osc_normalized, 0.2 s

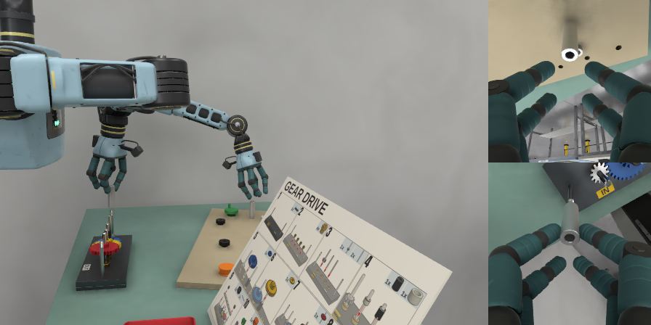R 205 160 166, -15 9 -98, -56 -83 0, 14, tips 19 -15 132, 19 16 131, -19 11 130, -19 -11 130. L 655 272 103, 26 -27 -93, 70 72 -1, 27, tips 19 22 131, 19 -22 131, -19 -21 131, -19 21 131. Base. Camera 275 -947 424, 26 95 -17, 97 -26 3

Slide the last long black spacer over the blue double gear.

[0.000, -0.006, -0.002, 0.000, 0.000, 0.000, 0.81, 0.000, 0.000, 0.000, 0.000, 0.000, 0.000, 0.000, 0.000, 0.000, 0.000, 0.000, 0.000, 0.001, -0.004, 0.003, 0.000, 0.000, 0.000, 0.52, 0.000, 0.000, 0.000, 0.000, 0.000, 0.000, 0.000, 0.000, 0.000, 0.000, 0.000, 0.000, 0.000, 0.000, 0.000]
